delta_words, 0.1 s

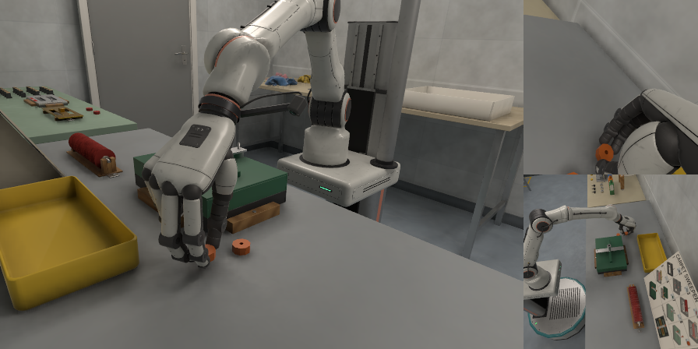R -76 293 459, 1 100 1, -45 1 -89, 20, tips 22 44 176, 34 87 178, 9 84 178, -14 61 80, -31 59 72. Camera 1145, 1 35 93, 100 -4 0

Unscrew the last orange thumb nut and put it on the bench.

R down 13 tipleft 1 close 15t500511497i499495498m500495498r500500500l501499500
